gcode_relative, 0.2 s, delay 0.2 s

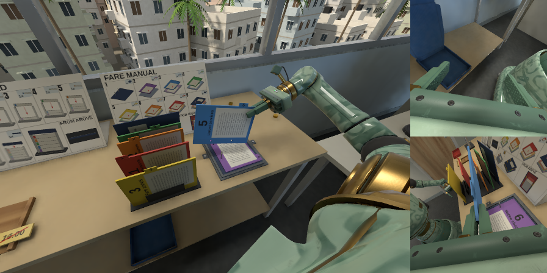R 428 -444 988, 32 84 -43, 88 -43 -18, 5. L 361 246 616, 21 -85 -48, -97 -25 1, 110. Base. Head -37 43. Camera 163 -51 1303, 58 -44 -69, -61 -80 0

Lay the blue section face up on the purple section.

T1 G91 G1 X-8.7 Y-4.1 Z-8.3 A7.4 B4.4 C-6.5 S0.3
